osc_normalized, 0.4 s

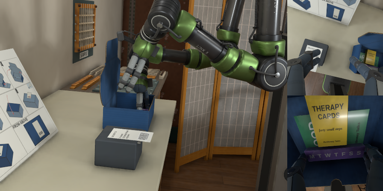R 404 -2 832, -14 0 -99, 3 -100 0, 126, tips 0 -79 143, 12 77 144, -12 77 145. L 427 248 1002, 40 1 -91, 18 -98 7, 73, tips 0 46 145, 12 -45 147, -12 -45 146. Base. Camera 248 1223 1209, 12 -96 -24, -99 -14 6

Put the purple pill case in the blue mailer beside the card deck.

[0.002, 0.000, -0.001, 0.000, 0.000, 0.000, -1.00, 0.000, -0.040, -0.023, 0.000, 0.034, -0.019, 0.000, 0.039, -0.022, 0.002, 0.000, -0.001, 0.000, 0.000, 0.000, -0.17, 0.000, 0.000, 0.000, 0.000, 0.000, 0.000, 0.000, 0.000, 0.000, 0.000, 0.000, 0.000]
